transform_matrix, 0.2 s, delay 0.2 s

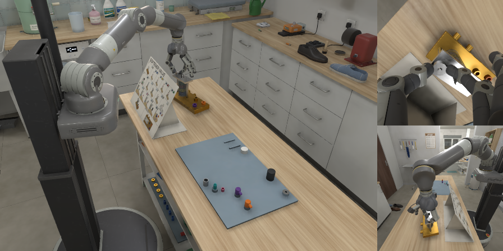R 488 619 172, 0 0 -100, 89 -45 0, 21, tips 0 -24 175, 30 95 176, 0 20 177, -30 95 176. Base. Camera 268 -1061 936, 14 81 -57, 99 -17 0
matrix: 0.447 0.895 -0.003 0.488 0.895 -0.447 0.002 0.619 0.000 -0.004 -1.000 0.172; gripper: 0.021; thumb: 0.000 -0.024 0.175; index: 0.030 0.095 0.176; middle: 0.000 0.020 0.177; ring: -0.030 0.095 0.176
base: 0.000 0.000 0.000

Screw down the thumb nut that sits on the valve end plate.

matrix: 0.435 0.900 -0.003 0.488 0.900 -0.435 0.002 0.620 0.000 -0.004 -1.000 0.180; gripper: 0.026; thumb: 0.000 -0.027 0.175; middle: 0.000 0.024 0.178; ring: -0.030 0.095 0.175
